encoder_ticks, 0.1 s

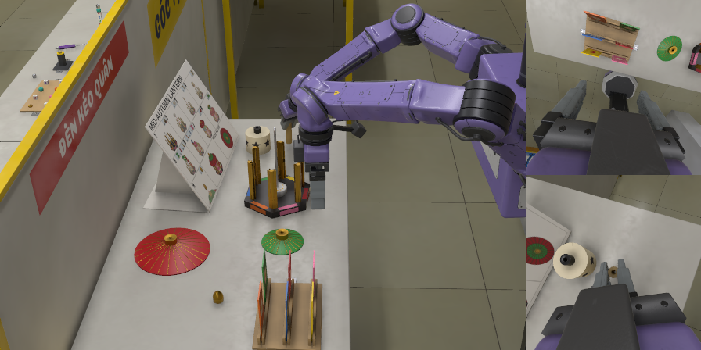R joints 107 57 41 78 -97 -66 118, 588 -555 82, 27 -52 -81, -89 -45 0, 18. L joints 144 25 38 90 -14 -90 62, 528 180 327, 0 0 -100, 0 -100 0, 94. Torso joints 814. Base. Camera 573 1544 1239, 4 -84 -54, -100 -2 -5
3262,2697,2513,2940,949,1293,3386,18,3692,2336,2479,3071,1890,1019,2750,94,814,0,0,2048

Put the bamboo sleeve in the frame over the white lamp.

3339,2692,2534,3012,1011,1163,3441,12,3692,2337,2479,3071,1890,1019,2749,94,814,0,0,2048
